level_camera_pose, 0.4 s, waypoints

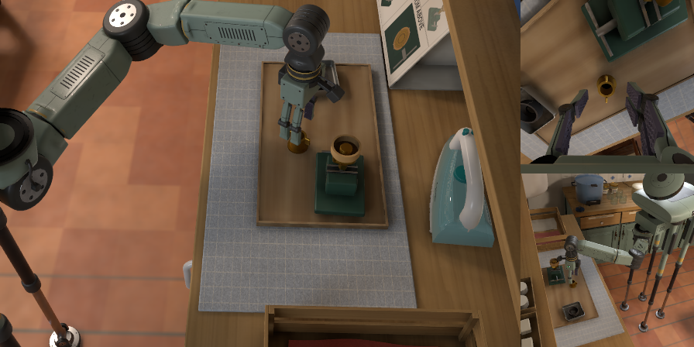R 94 1016 911, 1 100 0, -54 1 -84, 62. Base. Camera 1101, 1 79 61, 100 -1 0
R524754478501600500446501416062 B500500500

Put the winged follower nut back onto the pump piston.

R523755478501600500446501416062
